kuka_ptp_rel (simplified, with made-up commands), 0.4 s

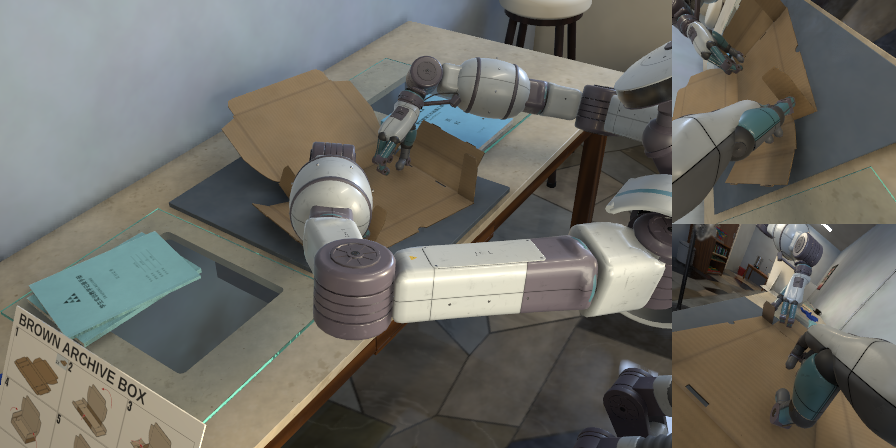R joints 99 40 -56 82 111 -72 -59, 813 -110 48, 0 28 -96, 0 96 28, 24, tips 24 28 133, 25 89 136, 9 55 93. L joints 137 53 -105 107 87 -55 -34, 773 215 56, 31 34 -89, -18 94 30, 0, tips 83 -118 98, 33 -100 130, 6 -105 137. Torso joints 281. Base. Camera -128 1264 1102, 51 -63 -59, -79 -61 -4

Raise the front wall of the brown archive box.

R: GRIP(23.7)
L: PTP_REL {A1 0.10, A2 0.27, A3 0.08, A4 0.30, A5 0.03, A6 -0.16, A7 0.01}
